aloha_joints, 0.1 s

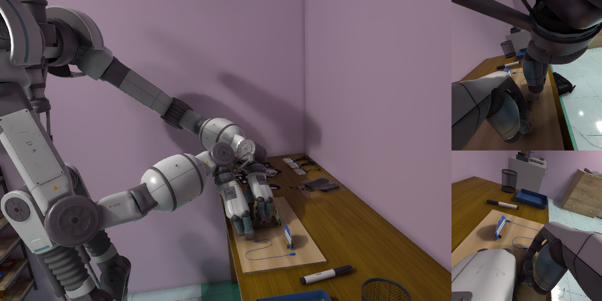R joints 28 14 -43 95 -10 -108 129, 606 -99 15, 27 11 -96, 5 -99 -10, 0, tips 24 48 133, 28 68 136, 9 55 80. L joints 50 28 -68 79 84 -45 -26, 618 -37 7, -23 -21 -95, -49 87 -7, 0, tips 25 -49 133, 28 -66 136, 9 -54 93. Torso joints 564. Base. Camera 622 -949 535, -8 96 -28, 99 6 -8
[0.880, 0.493, -1.188, 1.372, 1.472, -0.787, -0.454, 0.00, 0.025, -0.049, 0.133, 0.028, -0.066, 0.136, 0.009, -0.054, 0.093, 0.485, 0.245, -0.756, 1.650, -0.181, -1.885, 2.245, 0.00, 0.024, 0.048, 0.133, 0.028, 0.068, 0.136, 0.009, 0.055, 0.080, 0.564, 0.000, 0.000, 0.000]

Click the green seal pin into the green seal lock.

[0.878, 0.489, -1.187, 1.364, 1.476, -0.785, -0.463, 0.00, 0.025, -0.050, 0.132, 0.029, -0.062, 0.134, 0.009, -0.054, 0.092, 0.487, 0.245, -0.755, 1.649, -0.181, -1.884, 2.244, 0.00, 0.025, 0.052, 0.131, 0.028, 0.065, 0.133, 0.009, 0.055, 0.080, 0.564, 0.000, 0.000, 0.000]
